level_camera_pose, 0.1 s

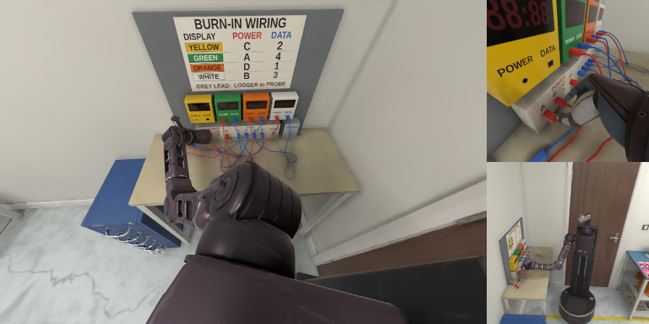R -184 535 572, -15 77 62, 97 0 23, 15, tips 12 20 104, 12 60 106, 5 36 60, -9 34 53, -18 33 48. Base. Head -78 52. Camera 610, 0 79 61, 100 0 0
R454634393485577562597500523015t500500500i500500500m500500500r500500500l500500500 B500500500 E500500

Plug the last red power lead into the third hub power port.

R450633389475577559592499539015i500499500m500500502r500500503l500500501
